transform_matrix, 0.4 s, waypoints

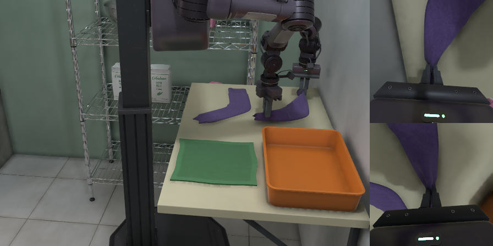R 387 53 820, 0 0 -100, 27 -96 0, 4. L 596 240 821, 0 0 -100, -95 31 0, 6. Base. Camera -71 -1389 1531, 9 89 -45, 100 -10 0
right matrix: 0.963 0.270 0.005 0.387 0.270 -0.963 0.000 0.053 0.005 0.001 -1.000 0.820; gripper: 0.004
left matrix: -0.307 -0.952 -0.001 0.596 -0.952 0.307 0.000 0.240 0.000 0.001 -1.000 0.821; gripper: 0.006
base: 0.000 0.000 0.000

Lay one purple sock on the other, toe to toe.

right matrix: 0.925 0.381 0.003 0.379 0.381 -0.925 0.001 0.037 0.003 0.000 -1.000 0.889; gripper: 0.000
left matrix: -0.194 -0.981 -0.004 0.566 -0.981 0.194 -0.002 0.246 0.002 0.003 -1.000 0.889; gripper: 0.008
